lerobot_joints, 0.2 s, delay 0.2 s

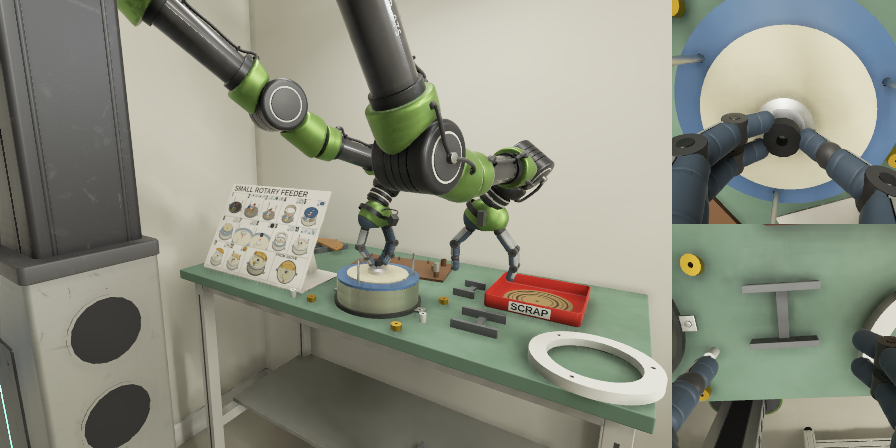R joints 13 22 70 39 -101 79, 588 -266 135, 0 -1 -100, 6 -100 1, 100, tips 0 -59 146, 12 58 147, -12 58 147. L joints -24 45 27 -2 -109 -5, 584 -5 112, 5 -4 -100, -88 48 -6, 18, tips 0 18 145, 12 -15 146, -12 -18 146. Torso joints 826. Base. Camera -270 -506 409, 79 58 -20, 59 -80 -1
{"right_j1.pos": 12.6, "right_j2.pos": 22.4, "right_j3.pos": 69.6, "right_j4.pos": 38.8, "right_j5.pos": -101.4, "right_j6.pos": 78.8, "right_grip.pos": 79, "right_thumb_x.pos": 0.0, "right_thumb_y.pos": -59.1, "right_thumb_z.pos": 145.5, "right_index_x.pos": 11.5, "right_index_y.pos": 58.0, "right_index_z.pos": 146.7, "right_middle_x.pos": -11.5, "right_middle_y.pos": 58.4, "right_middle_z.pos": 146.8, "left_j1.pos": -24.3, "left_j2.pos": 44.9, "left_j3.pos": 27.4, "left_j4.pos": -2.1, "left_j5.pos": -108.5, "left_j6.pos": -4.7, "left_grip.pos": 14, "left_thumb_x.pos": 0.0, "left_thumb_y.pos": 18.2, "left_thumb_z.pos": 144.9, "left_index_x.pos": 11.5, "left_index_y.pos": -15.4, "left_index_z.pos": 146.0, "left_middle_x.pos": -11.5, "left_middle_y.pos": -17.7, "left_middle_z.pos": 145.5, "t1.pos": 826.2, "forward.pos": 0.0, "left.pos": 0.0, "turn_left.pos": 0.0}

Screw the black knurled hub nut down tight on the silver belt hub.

{"right_j1.pos": 12.6, "right_j2.pos": 22.5, "right_j3.pos": 69.5, "right_j4.pos": 38.8, "right_j5.pos": -101.4, "right_j6.pos": 78.8, "right_grip.pos": 80, "right_thumb_x.pos": 0.0, "right_thumb_y.pos": -60.1, "right_thumb_z.pos": 145.3, "right_index_x.pos": 11.5, "right_index_y.pos": 58.4, "right_index_z.pos": 146.6, "right_middle_x.pos": -11.5, "right_middle_y.pos": 57.9, "right_middle_z.pos": 146.6, "left_j1.pos": -29.1, "left_j2.pos": 35.1, "left_j3.pos": 45.2, "left_j4.pos": -31.5, "left_j5.pos": -99.3, "left_j6.pos": -59.9, "left_grip.pos": 2, "left_thumb_x.pos": 0.0, "left_thumb_y.pos": 7.4, "left_thumb_z.pos": 141.0, "left_index_x.pos": 11.5, "left_index_y.pos": -8.2, "left_index_z.pos": 143.8, "left_middle_x.pos": -11.5, "left_middle_y.pos": -10.0, "left_middle_z.pos": 142.9, "t1.pos": 825.9, "forward.pos": 0.0, "left.pos": 0.1, "turn_left.pos": 0.0}
